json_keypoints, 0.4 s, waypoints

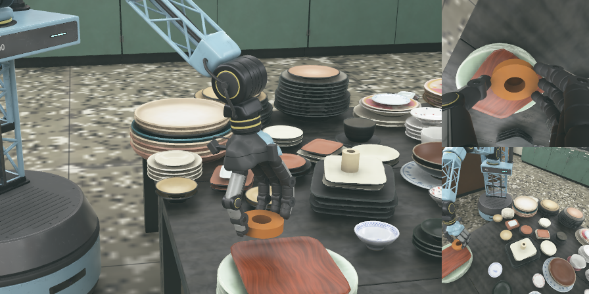R 980 -106 148, 17 3 -99, 11 99 5, 83, tips 0 -55 176, 30 40 178, 0 52 178, -30 44 178. Camera 1668 -1255 779, -53 78 -34, 83 56 0
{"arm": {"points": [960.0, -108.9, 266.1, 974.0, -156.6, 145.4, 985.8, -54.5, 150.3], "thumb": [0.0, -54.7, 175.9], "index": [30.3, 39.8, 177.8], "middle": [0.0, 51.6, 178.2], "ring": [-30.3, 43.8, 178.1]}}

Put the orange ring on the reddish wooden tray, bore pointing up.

{"arm": {"points": [1007.6, -144.1, 242.1, 1022.2, -185.5, 122.0, 1034.6, -98.1, 125.8], "thumb": [0.0, -38.6, 174.8], "index": [30.3, 35.8, 177.5], "middle": [0.0, 34.1, 176.2], "ring": [-30.3, 35.6, 177.1]}}
